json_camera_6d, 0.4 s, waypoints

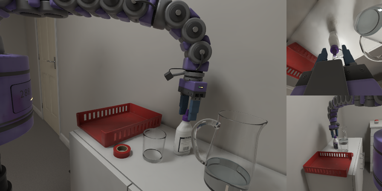R 159 67 557, -9 97 22, 28 23 -93, 50. Camera 1134, 8 -97 -23
{"arm": {"position": [0.159, 0.067, 0.557], "rotation": [0.955, 0.020, 0.296, 0.283, 0.234, -0.930], "gripper": 0.050}}

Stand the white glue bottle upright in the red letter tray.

{"arm": {"position": [0.159, 0.077, 0.559], "rotation": [0.955, 0.015, 0.295, 0.283, 0.235, -0.930], "gripper": 0.045}}
